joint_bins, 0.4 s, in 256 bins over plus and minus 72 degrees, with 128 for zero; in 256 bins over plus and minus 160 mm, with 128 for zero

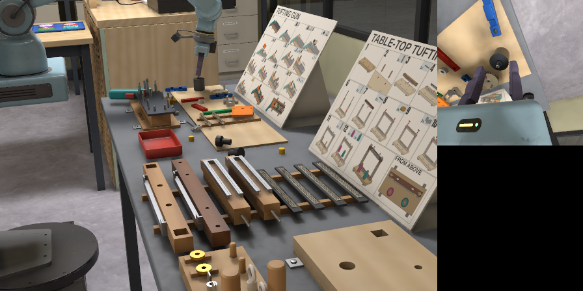R joints 2 54 -2 88 -11 58 -7, 603 -17 823, -20 6 -98, 26 97 0, 44. Torso joints 521. Base. Camera 188 -1858 1218, 23 91 -33, 96 -26 -4

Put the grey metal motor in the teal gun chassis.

128 133 128 127 129 123 128 99 128 128 128 128
